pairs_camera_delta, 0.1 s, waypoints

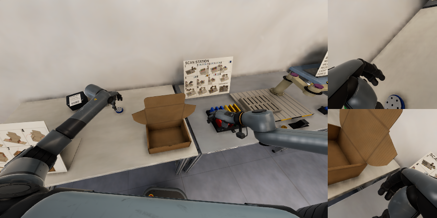R 284 88 613, -5 57 82, -59 -68 44, 44, tips 17 16 124, 26 77 125, 6 77 124, -15 77 121. L -334 -39 786, 1 65 76, -9 75 -65, 76, tips 17 0 123, 28 -93 125, 6 -93 124, -17 -93 121. Base. Head 4 50. Camera 666, 0 -65 -76

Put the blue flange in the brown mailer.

R: position x=+0 y=+1 z=-1 rotation rx=+0.0 ry=-0.1 rz=-0.3 grip=-1 thumb thumb_x=+0 thumb_y=+0 thumb_z=+0 index index_x=+0 index_y=+0 index_z=+0 middle middle_x=+0 middle_y=-1 middle_z=+1 ring ring_x=+0 ring_y=-1 ring_z=+0 | L: position x=-1 y=-5 z=+5 rotation rx=+0.6 ry=-0.1 rz=+0.0 grip=-1 thumb thumb_x=+0 thumb_y=+0 thumb_z=+0 index index_x=+0 index_y=+0 index_z=+0 middle middle_x=+0 middle_y=+0 middle_z=+0 ring ring_x=+0 ring_y=+0 ring_z=+0 | base forward=+1 left=+0 turn_left=+0.1 | head pan=-0.6 tilt=+0.1
